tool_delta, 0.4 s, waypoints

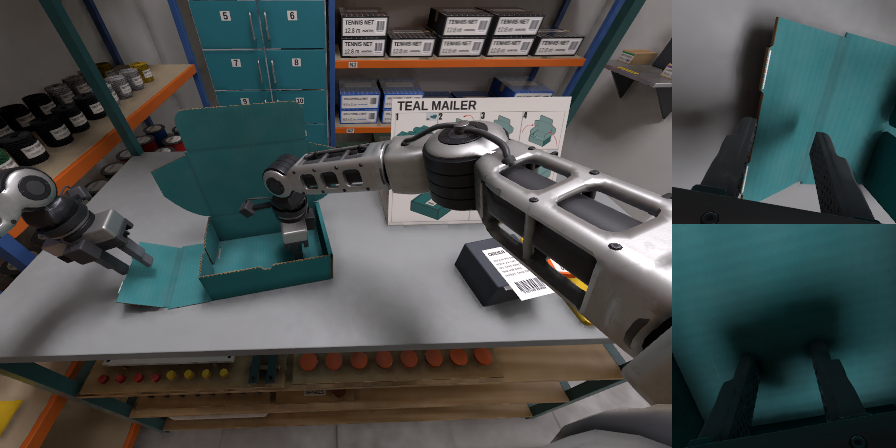R -89 484 398, 0 100 0, -24 0 97, 40. L -404 438 329, 22 97 11, 95 -24 20, 42. Base. Head -15 45. Camera 499, 0 70 71, 100 0 0

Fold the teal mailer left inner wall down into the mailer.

R500499512500500500500 L502526507519493501498 B500500499
